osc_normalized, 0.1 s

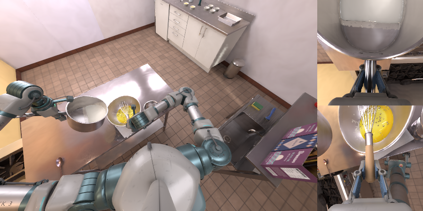R 310 110 1154, 29 39 -88, 3 -92 -39, 21. L 394 433 1284, -4 16 -99, -97 -25 0, 0. Base. Head -15 61. Camera 52 -11 1819, 46 -13 -88, -26 -97 0

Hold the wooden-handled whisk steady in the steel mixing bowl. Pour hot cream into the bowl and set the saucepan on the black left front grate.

[0.039, -0.034, 0.065, -0.022, -0.012, 0.013, 1.00, -0.035, 0.059, -0.052, -0.087, -0.028, 0.042, 1.00, 0.000, 0.000, 0.000, 0.000, 0.000]
